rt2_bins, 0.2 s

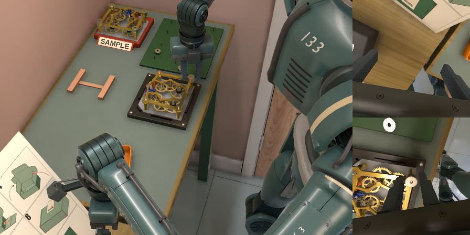R 303 -309 65, -2 0 -100, -99 -15 2, 28. L 456 205 137, 0 0 -100, 0 -100 0, 110. Base. Camera 331 665 940, 1 -68 -73, -100 -3 1

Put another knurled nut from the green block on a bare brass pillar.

0 129 126 137 128 128 135 191 128 128 128 128 128 128 0 128 128 128
